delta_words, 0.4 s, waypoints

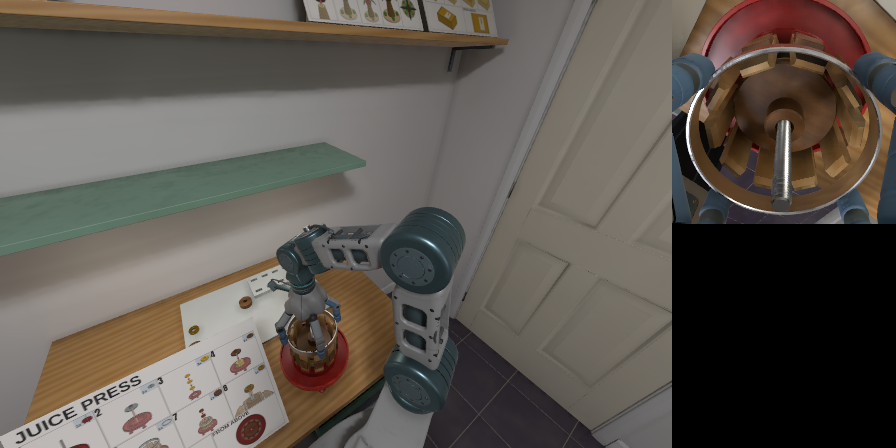R -68 615 401, 7 100 -5, 91 -4 41, 135, tips 0 -76 157, 77 0 158, 0 78 158, -78 0 158. Base. Camera 780, 0 55 83, 100 0 0

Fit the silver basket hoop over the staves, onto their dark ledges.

R right 2 down 9 near 2 tipaway 3 tipleft 4 close 15t500511501i486501502m498482502r517501502 B500500500
